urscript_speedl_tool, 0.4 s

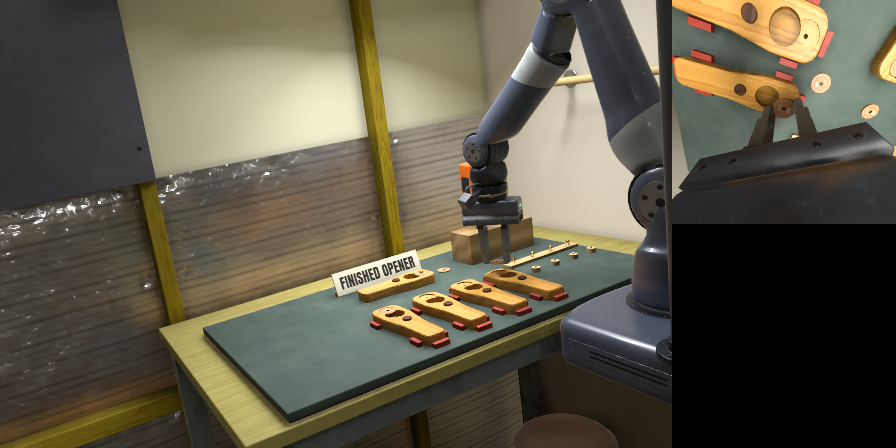R 273 366 1195, 0 100 0, -88 0 47, 30. Base. Camera 437, -3 20 98, 99 15 0

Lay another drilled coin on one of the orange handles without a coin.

speedl(in_tool([-0.001, -0.001, 0.043, 0.00, -0.03, -0.02]), a=5)
rq_move(254)
set_base([0.000, 0.000, 0.000])
